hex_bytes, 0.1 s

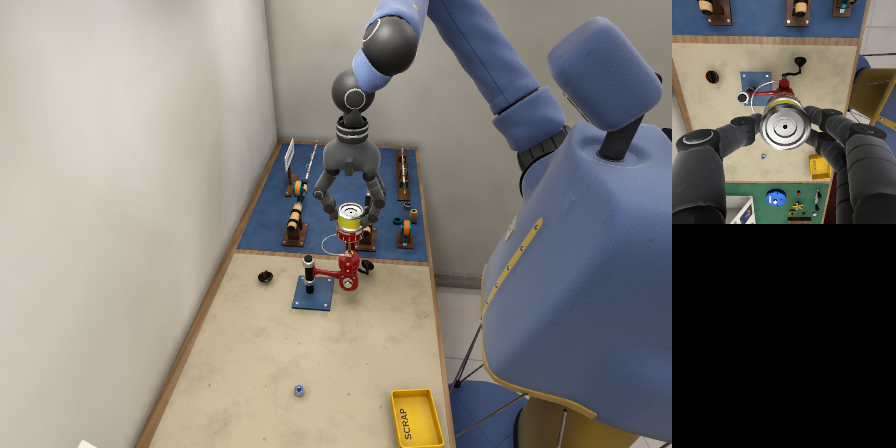R 32 520 707, 0 100 0, 99 -1 -15, 44, tips 0 -34 176, 15 32 178, -15 32 178. Camera 781, 0 61 79, 100 0 0

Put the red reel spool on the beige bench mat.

7967FB800800800800CEF800800800800800800800800800
